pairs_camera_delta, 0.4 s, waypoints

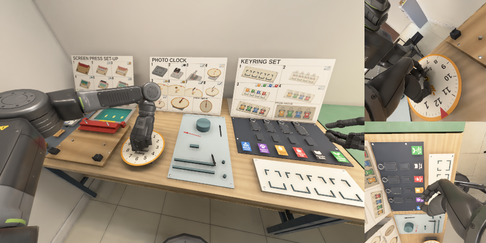R 451 26 365, -55 -6 84, 35 89 30, 10, tips 15 35 124, 23 59 125, 6 59 125, -10 41 66, -22 39 60. L -161 102 508, 3 75 66, 29 -64 71, 5, tips 18 -33 106, 18 -60 108, 7 -45 64, -10 -43 56, -21 -42 51. Base. Head 10 32. Camera 1253, -3 -74 -68

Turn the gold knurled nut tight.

R: position x=+0 y=+0 z=+0 grip=-1 thumb thumb_x=+0 thumb_y=+0 thumb_z=+0 index index_x=+0 index_y=+0 index_z=+0 middle middle_x=+0 middle_y=+0 middle_z=+0 ring ring_x=+0 ring_y=+0 ring_z=+0 little little_x=+0 little_y=+0 little_z=+0 | L: position x=+0 y=+1 z=+0 rotation rx=+0.0 ry=+5.6 rz=+5.5 grip=-5 thumb thumb_x=+0 thumb_y=-8 thumb_z=-4 index index_x=+2 index_y=+10 index_z=-5 middle middle_x=+0 middle_y=+0 middle_z=+0 ring ring_x=+0 ring_y=+0 ring_z=+0 little little_x=+0 little_y=+0 little_z=+1 | base forward=+0 left=+0 turn_left=+0.0 | head pan=-0.1 tilt=+0.0
